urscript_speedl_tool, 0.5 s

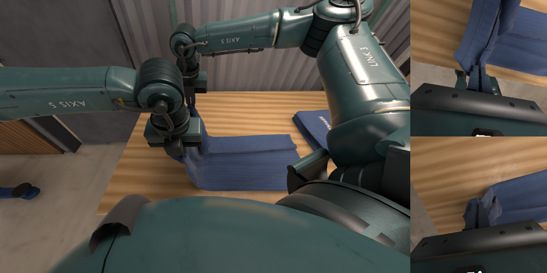R -51 307 423, -1 99 14, 100 1 0, 3. L -62 309 214, 0 99 15, 100 0 1, 3. Base. Head -26 49. Camera 1320, 0 75 66, 100 0 0

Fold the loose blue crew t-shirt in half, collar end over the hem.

speedl(in_tool([0.008, 0.061, -0.060, 0.01, 0.00, -0.02]), a=5) # right
rq_move(255) # right
speedl(in_tool([0.008, 0.060, -0.060, 0.00, 0.00, 0.00]), a=5) # left
rq_move(241) # left
set_base([0.000, 0.000, 0.000])
set_head([0.00, 0.00])
